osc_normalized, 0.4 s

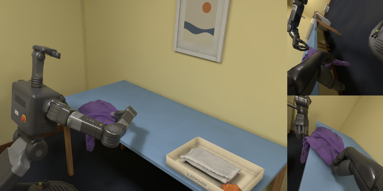R 491 -204 803, 0 34 -94, 43 85 31, 0, tips 14 39 125, 22 48 125, 2 48 126, -13 47 121, -28 49 109. L 336 78 717, 35 0 -94, 0 100 0, 85, tips 15 3 125, 21 -96 126, 4 -98 126, -13 -98 122, -28 -89 108. Base. Camera -558 -1467 1721, 66 64 -40, 71 -71 3

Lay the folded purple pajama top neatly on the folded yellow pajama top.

[0.000, 0.000, 0.000, 0.000, 0.000, 0.000, 1.00, 0.000, 0.000, 0.000, 0.000, 0.000, 0.000, 0.000, 0.000, 0.000, 0.000, 0.000, 0.000, 0.000, 0.000, 0.000, 0.021, -0.116, -0.048, -0.001, -0.380, 0.000, -0.33, 0.001, -0.070, 0.002, -0.001, 0.044, 0.001, 0.000, 0.025, 0.000, 0.000, 0.056, 0.000, 0.000, -0.012, 0.005, 0.000, 0.000, 0.000]
